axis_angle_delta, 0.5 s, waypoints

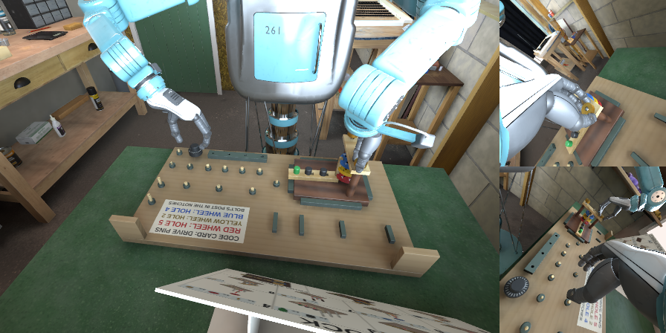R 436 -223 940, 0 0 -100, 18 98 0, 52, tips 15 13 124, 24 80 125, 7 80 125. L 483 174 946, 0 0 -100, 94 -34 0, 19, tips 20 -29 124, 26 -66 126, 6 -60 124. Base. Camera 925 5 1306, -74 -12 -66, -14 99 -3

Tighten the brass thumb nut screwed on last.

right position: 0.0 0.0 0.0; gripper: 5.2; thumb: 0.0 -0.1 0.0; index: 0.0 0.0 0.0; middle: 0.0 0.0 0.0
left position: 0.1 0.2 0.0; rotation: 0.73 -0.68 -0.05 0.2; gripper: 3.7; thumb: -0.4 0.7 0.0; index: -0.2 -0.6 0.0; middle: 0.1 -1.3 0.0
base: 0.0 0.0 0.0
